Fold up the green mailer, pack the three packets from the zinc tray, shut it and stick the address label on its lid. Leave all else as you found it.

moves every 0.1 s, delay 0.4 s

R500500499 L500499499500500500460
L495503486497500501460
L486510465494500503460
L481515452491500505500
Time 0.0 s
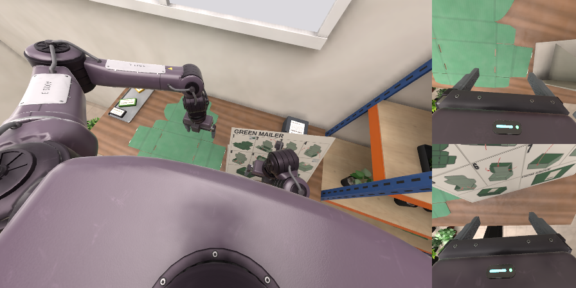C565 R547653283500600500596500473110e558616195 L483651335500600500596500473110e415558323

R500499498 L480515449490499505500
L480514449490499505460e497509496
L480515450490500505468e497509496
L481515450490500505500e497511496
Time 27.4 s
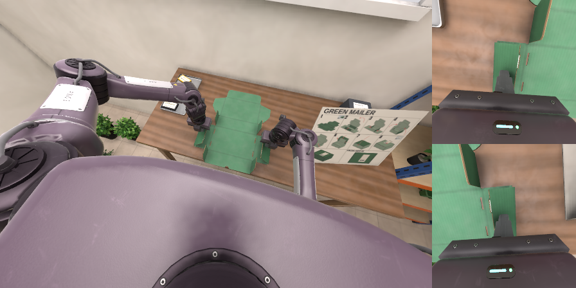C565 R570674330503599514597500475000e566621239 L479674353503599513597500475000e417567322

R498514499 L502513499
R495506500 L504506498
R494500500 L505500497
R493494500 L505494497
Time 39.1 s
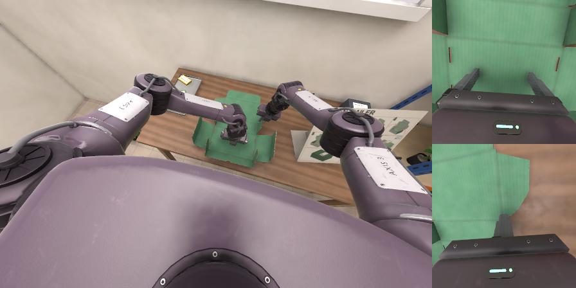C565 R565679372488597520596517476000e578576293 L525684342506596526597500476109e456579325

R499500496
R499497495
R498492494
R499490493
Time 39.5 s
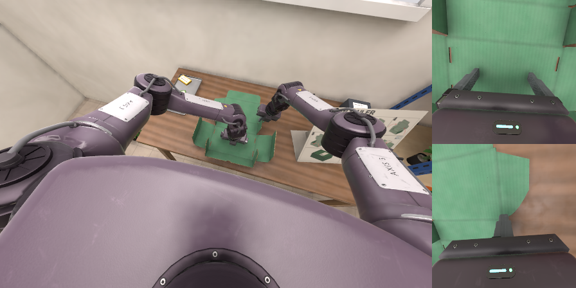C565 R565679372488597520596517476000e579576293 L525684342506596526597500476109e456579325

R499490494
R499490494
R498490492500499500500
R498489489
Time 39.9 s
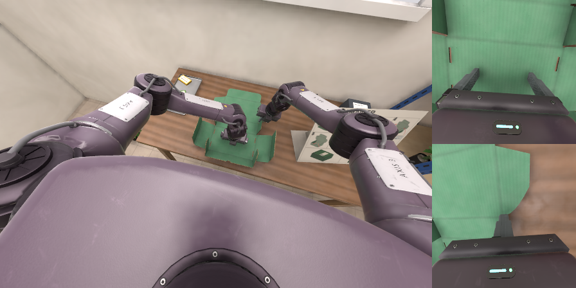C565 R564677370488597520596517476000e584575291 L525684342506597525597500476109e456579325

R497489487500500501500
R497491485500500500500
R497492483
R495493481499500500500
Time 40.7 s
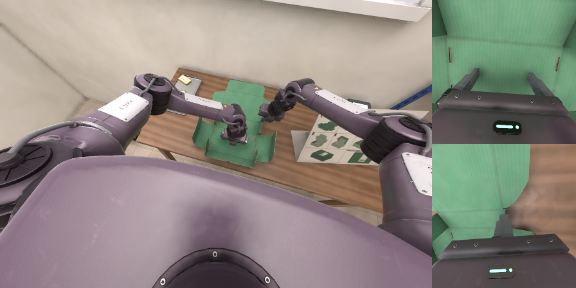C565 R563667364488597523596517476000e598570285 L525684342506597525597500476109e456579325

R494502470500500500500
R493506470
R492510469500500500500
R493516469
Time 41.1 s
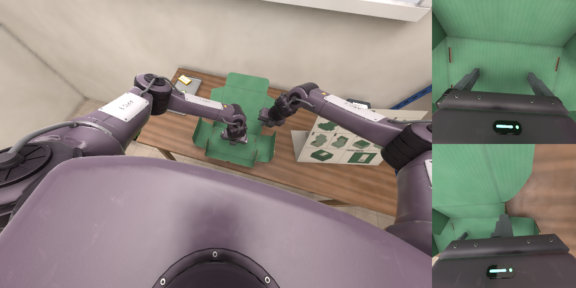C565 R560663354489596525596517477000e605568280 L525684342506596526597500476109e456579325

R494519471500500500500 L498509498500500502460
R496514482 L496501498501500502460
Re500501500 L494491498502500501460
R500503498 L493483499502500499500
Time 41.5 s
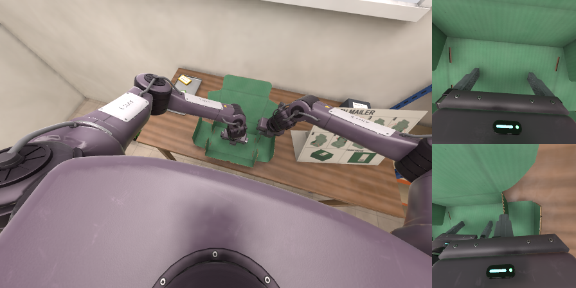C565 R557665342489596527596518477000e612569273 L525684342506596526597500476109e456579325

L491480499503499498500e486488506
L485485496503499498460
L480490493503500499460
L478494492503500499460
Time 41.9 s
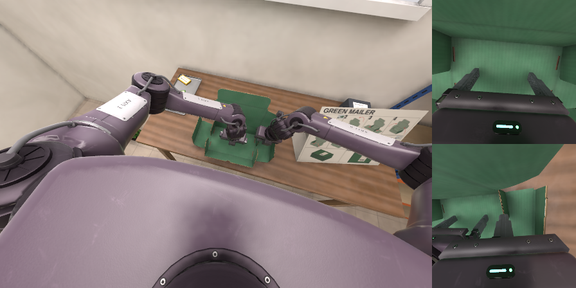C565 R556668336488596527596518477000e613571269 L523681341506596527597501476106e454578325

L479497493503500499460
L478501493502500500460
L478504492501500500464
L478505492501500499500
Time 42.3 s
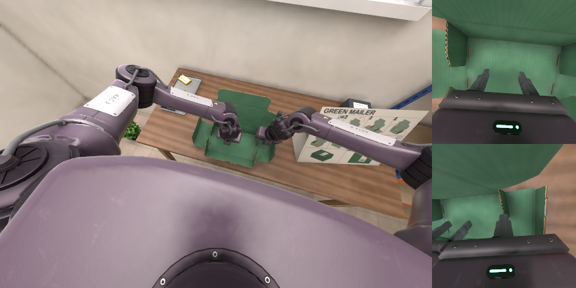C565 R556668335489596527596518477000e613571269 L516675339508595532597500476058e446574327

L479505492501500499500
L487503495
hold
hold
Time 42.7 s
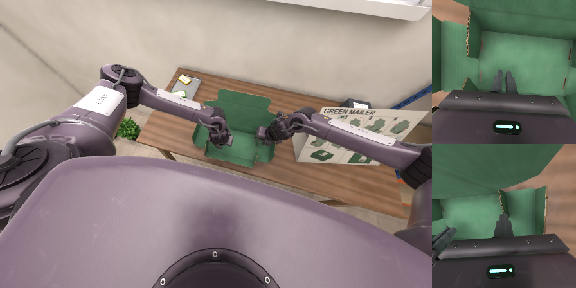C565 R556668335489596527596518477000e614571269 L507676336509594534597500476000e437573326

hold
hold
L500507500
L500513501498501499500
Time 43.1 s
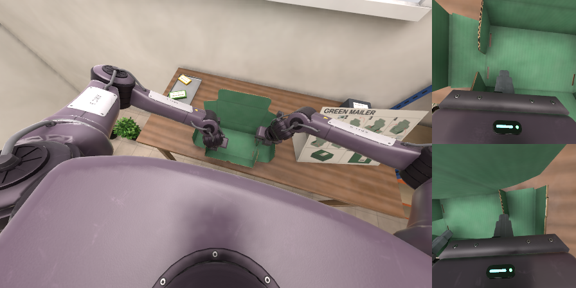C565 R556668335489596527596518477000e614571269 L503677335509593535597499476000e432573325

L503511504493501498500
L507505509488501496500
L510505510485501493500
L510505510486501491500
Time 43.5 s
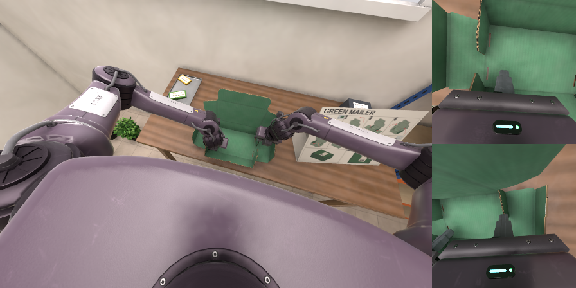C565 R556668335489596527596518477000e614571269 L503679335509593534597499476000e432574325

L509504508489501490500
L507503505492501491500
L506502503493501491500
L507502503494501491500
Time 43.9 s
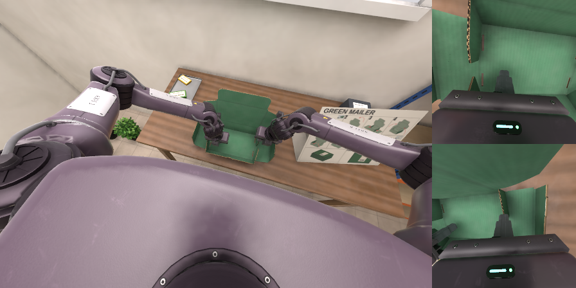C565 R556668336489596527596518477000e613571270 L506682339517597517596488476000e431574325

L508504504493502490500
L508506505492502488500
L506508503493502490500
R500500499499501499540 L504509501496501493500e505505499
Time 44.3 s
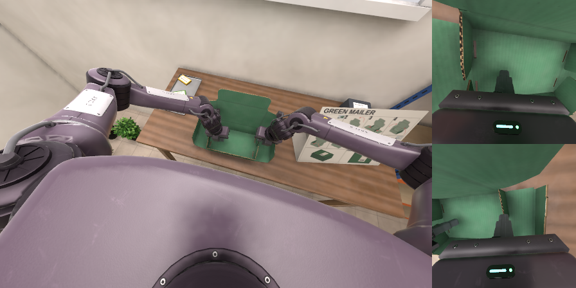C565 R556668335489596527596518477000e614571269 L510682342528596504594473477000e429574324

R499485498497501493540 Le505504500
R500469499495500489540 L501508500498501497500
R505468499495500493540
R512475497497500501540
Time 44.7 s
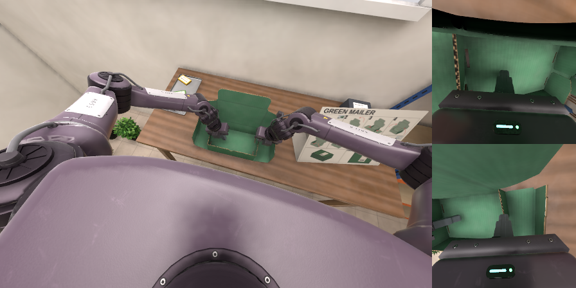C565 R556668335489596527596518477000e614571270 L513683344540592495589460478000e429576324

R519481496499500509540 L501508498
R521487496501499514540
R513493497501499510540
R504497499500500503540
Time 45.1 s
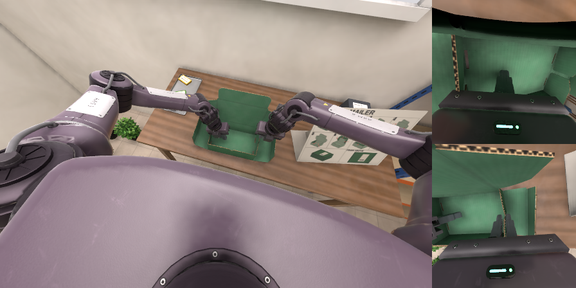C565 R558658335498598522597507476015e612567275 L514683345540592495589460478000e430576325

R499499502500500500540
R498500502500500500531
hold
hold
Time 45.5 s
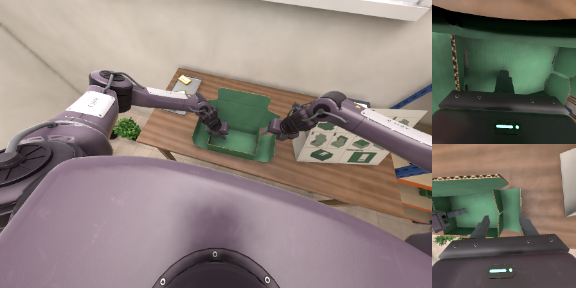C565 R564653333484596522595521477072e619564264 L513684345540592496589461478000e429576325

R500522501501500504500e499507498
R500542503502500507500e498515496
R499546502502500507500
R497540502502500505500
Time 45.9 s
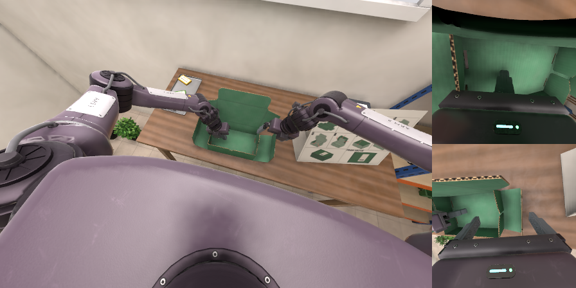C565 R564653333484596522595521477110e620564264 L514684345540592496589461478000e430576325

R495531501501500504500
R494521501501500504500
R491505502502500506500
R489489503502500507500
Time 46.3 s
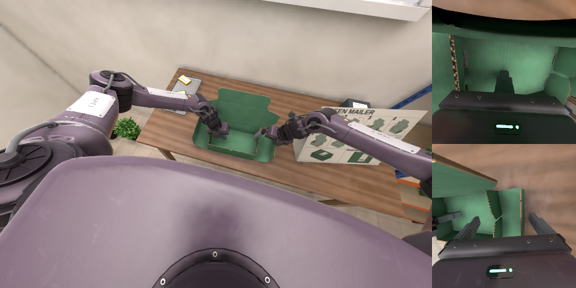C565 R564669334476594524593530477110e619569263 L513684345539592496589461478000e429576325

R488478504502500509500
R486473504503500512500
R484473504504500515500
R484477504505500517500e507497487
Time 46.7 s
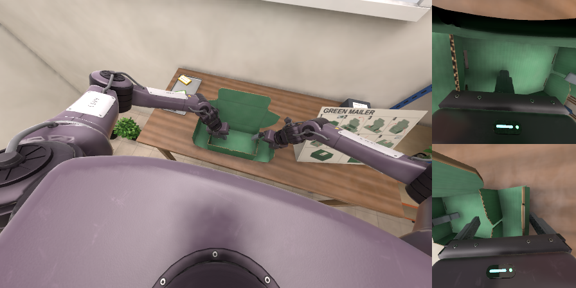C565 R561675335469591526590537478110e617575262 L514684345540592496589461478000e429576325

R487485503505500518500
R492493502504500517460
R494497502504500517460
R495498502504500516460
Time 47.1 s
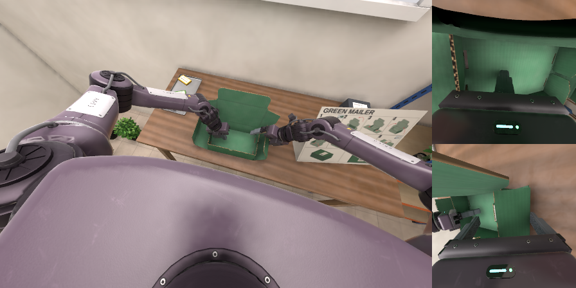C565 R555664336452582530581555480110e620573257 L513684345540592496589460478000e429576325

R497499501503500510500
R498499501501500503464
hold
R498500500500500500489
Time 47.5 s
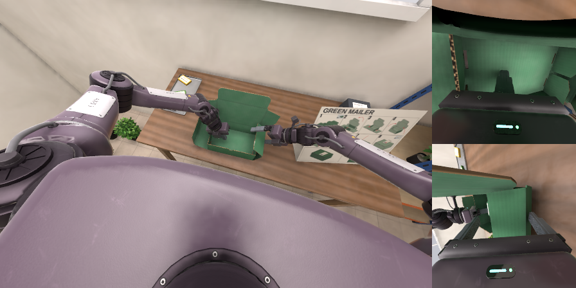C565 R552661337433565535564575484109e622575253 L513684345540592496589461478000e429576325

hold
R499501500500500499492
R500504500498500492500
R500507500496500485500
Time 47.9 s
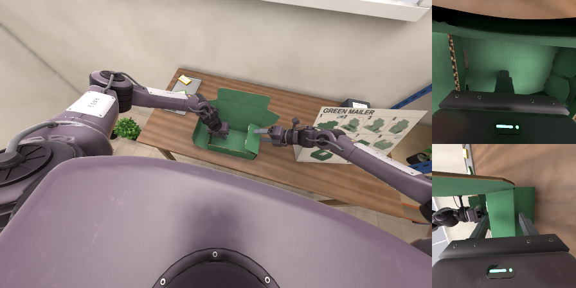C565 R552660337429561536560579485062e622577251 L513684345540592496589460478000e429576325

R499508501495500482500
R498507502495500482500
R497507501495500482500
R497507501495500481500e490494524
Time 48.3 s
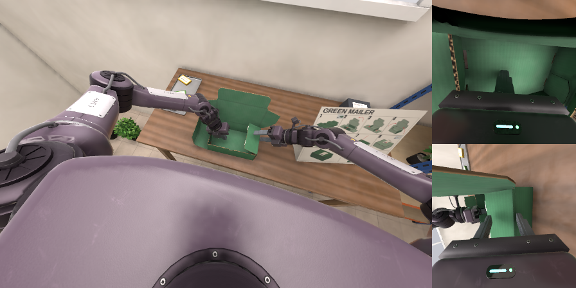C565 R552661337434567535566573484054e621576252 L513684345540592496589461478000e429576325

R497507501495500481500e487494528
R498507501495501481500
R498508501495501481500
R498510501495500481492
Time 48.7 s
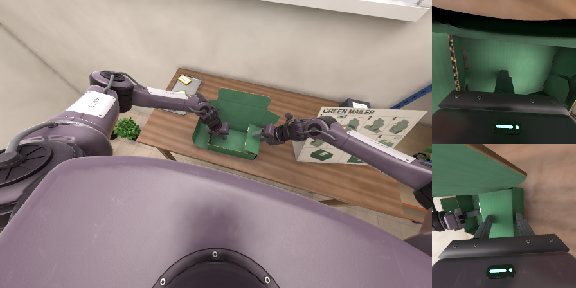C565 R552665337455584529583551480054e619574259 L514684345540592496589461478000e429576325

R500512500498500481500
R502514500502501482482
R504514501506501485500
R504514502510501489487e492505505
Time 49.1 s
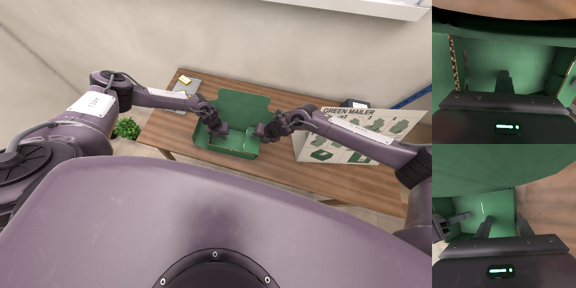C565 R551668338481595523594525477054e613573270 L514684345540592496589461478000e430576325

R506513503513501492500
R504511504515500495490
R507512504515500496489
R506513504514500497490
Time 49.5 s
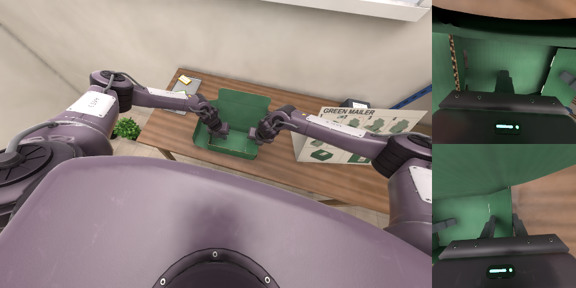C565 R553673338505596528597502476031e605575278 L514684345540592496589461478000e430576325

R505510503509500498492
R502508502503500499494
R502506501500500500495
R501506501
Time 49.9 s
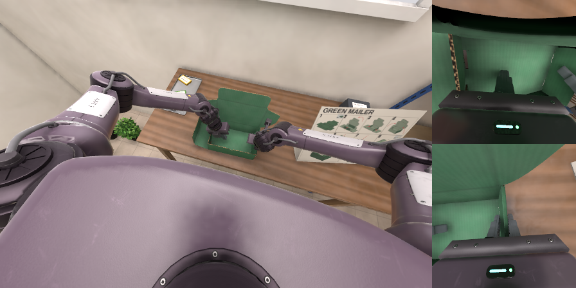C565 R555676340512586549597500476013e607576277 L514684346540592496589460477000e430576326

R501510502499501500500
R501514502
hold
hold
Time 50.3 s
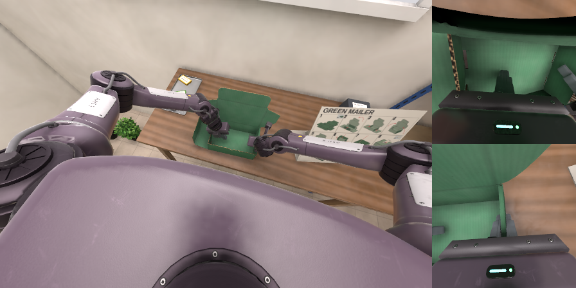C565 R556677340513583554597500476009e608576275 L514684346540592496589460477000e430576325

hold
hold
R501514501499500500508
R501517501
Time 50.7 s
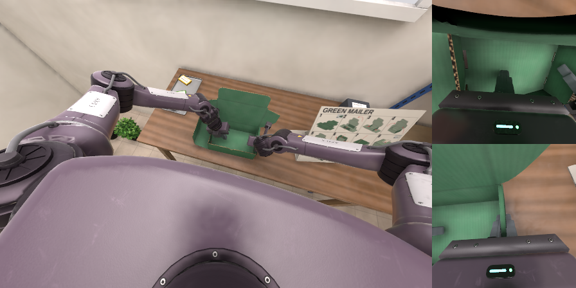C564 R556677340513583554597500476009e608577276 L514684346540592496589460477000e431576326

R501520501
R501521501e492506505
R501521501
R501515502
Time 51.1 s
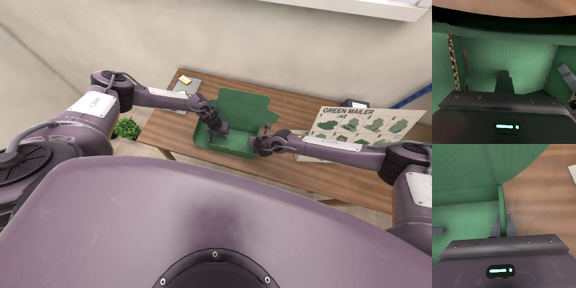C565 R556677340513583554597500476009e608577276 L514684346540592496589460477000e430576326

R501515502
hold
R501513502501500500508
hold
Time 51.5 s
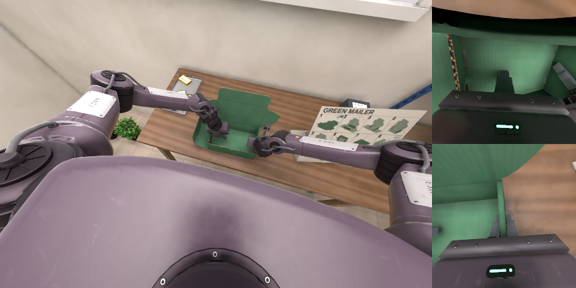C565 R556681340513584553597500476010e606577277 L514683346540592496589460477000e430576326

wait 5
R501512502502500500526
hold
hold
hold
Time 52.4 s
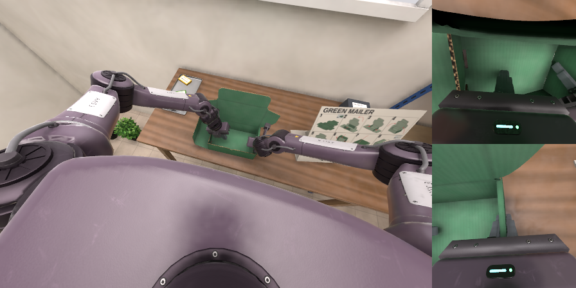C565 R556681340513585552597500476010e606578277 L514683346540592495589460477000e431576326

R504511502501501495500
R507512501500501489500
R507511501500500488500
hold
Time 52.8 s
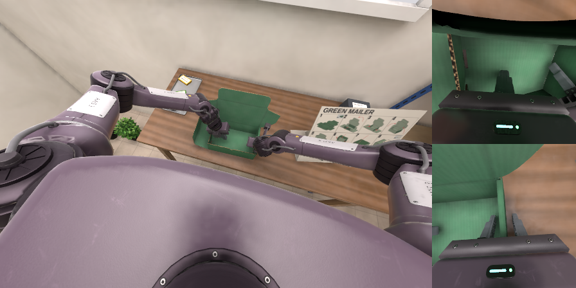C565 R556681340512585551597501476036e606578277 L514683346540592495589460477000e430576326

R501506503503501500500
R498497504505501508500
R497493504505501509500e512488495
R498494503504500505500
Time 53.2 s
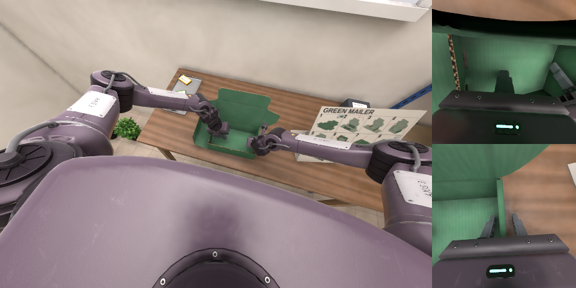C565 R557681339521585549597490477036e604580278 L514683346540592495589460477000e431576326

hold
hold
hold
hold
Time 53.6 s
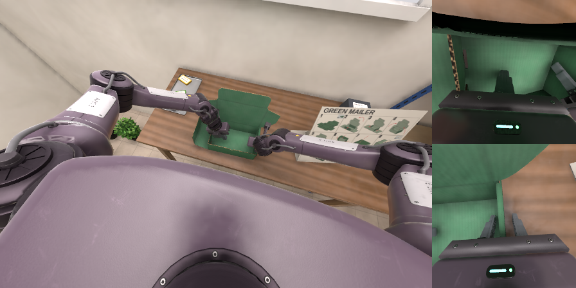C565 R556680339514585551597498476036e606577276 L514684345540592495589460478000e430576325

hold
R499501501
hold
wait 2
R501500502500500500464 L500487498
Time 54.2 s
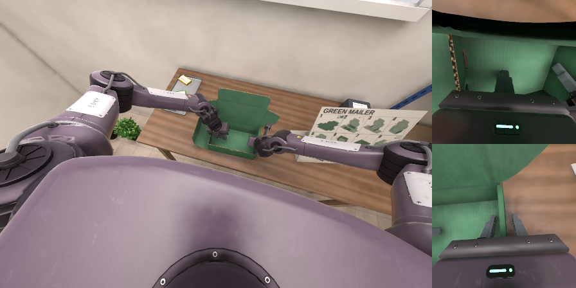C565 R556679339513584553597500476036e607576275 L514684345540592496589460478000e430576325

R501500504 L499466499498501497540
L494453504502499500540
R499499498500499500500 L486454506507497505540
L481457508509497507540e486473502
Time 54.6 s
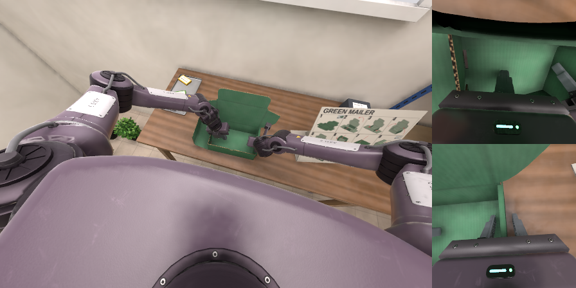C565 R556680340513584553597500476036e606577275 L513683345540592495589460478000e430576325

L477461509509498508540e489473502
L471467510507499509540
L464474511505499508540
L459490511503499505540
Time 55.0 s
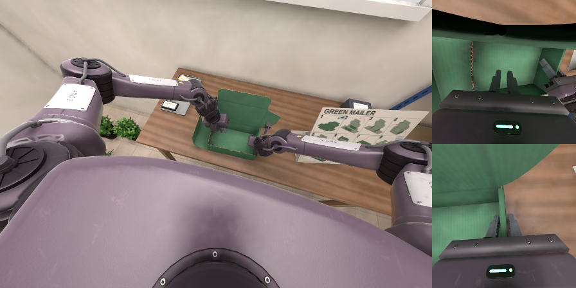C565 R556680339512584553597500477013e607576274 L509664346536593502591465478020e421568323

R500500499 L459504509501500502539
L473506505
hold
hold
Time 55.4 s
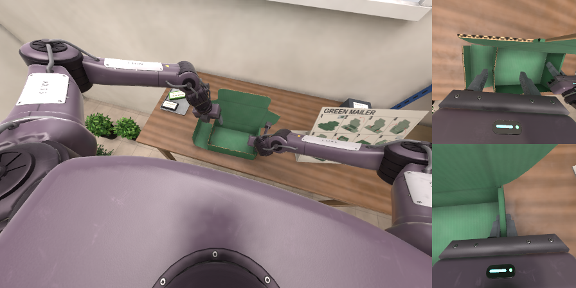C565 R556679340512584553597500477009e607576274 L495651351525596512595478477078e413557322

hold
hold
hold
R501500498 L500500498
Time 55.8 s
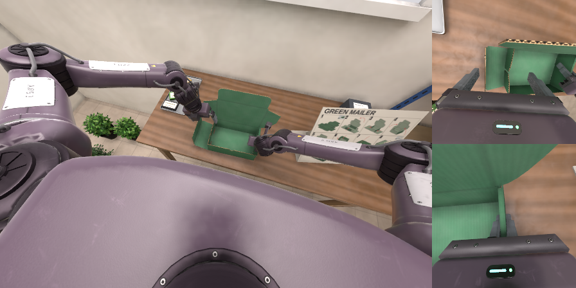C565 R556679340512584553597500477009e607576274 L487653353524596512595479477110e407556318

L501500498
hold
R500500498
hold
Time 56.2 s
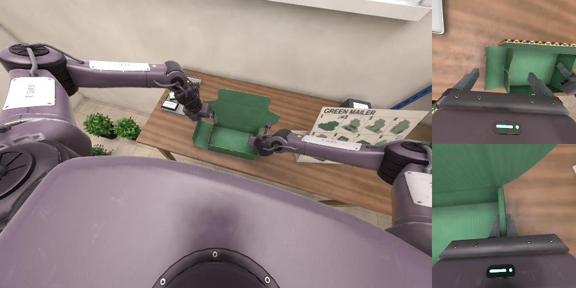C565 R556679340512584553597500477009e607576274 L486653353524596512595479477110e406556318

L500503499
L500520498499500496500e502507500
L499538497498499493500e501515498
L500543497499499493500
L504539497499500494500
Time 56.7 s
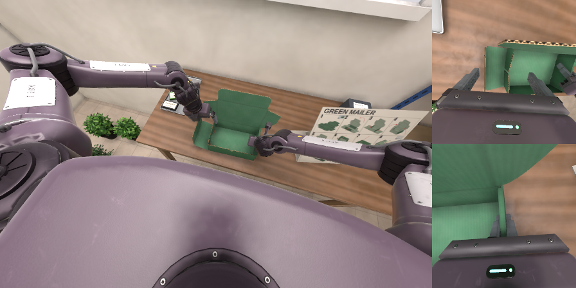C565 R556679339512584553597500477009e607576274 L487653353524596512595479477110e407556318

L506530497499500495500
L507520497499500495500
L509504497499500495500
L511489496499500494500
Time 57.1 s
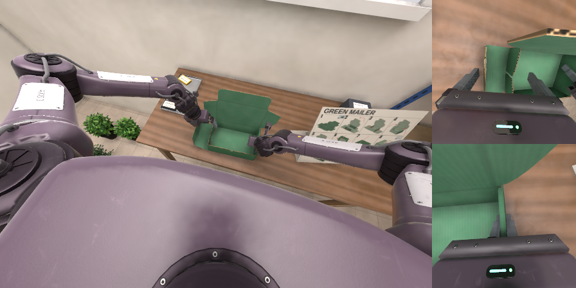C565 R556679339512584553597500477009e607576274 L487667353531594510593472478110e407562317

L513477496498500490500
L515472495497500487500e488492494
L516472495497500484500
L516476495496500483500
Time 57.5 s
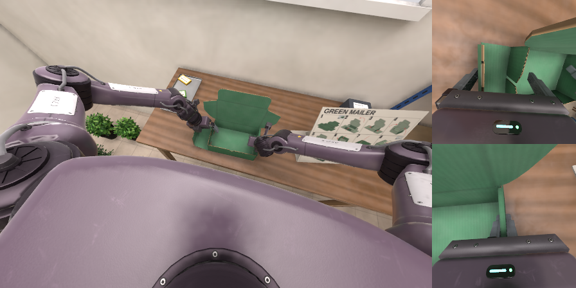C565 R556679339512584553597500477009e607576274 L490676352538592508591464479110e409568317

L512485496495500482500
L508492497496500482460
R500500500500500500500 L504496498496500483460
L504497498496500484460
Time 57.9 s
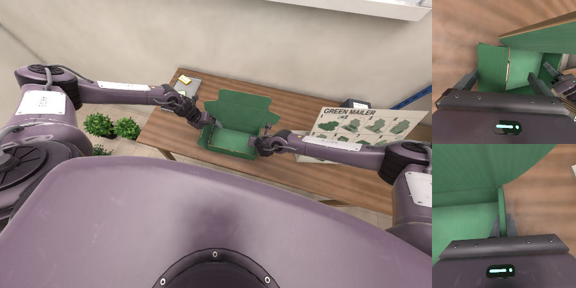C565 R556679339513584553597500477009e607576274 L495665350554584505583448480110e403565314

L503498499498500490500
R500500499 L502499498500500497470
hold
L501499498500500500495
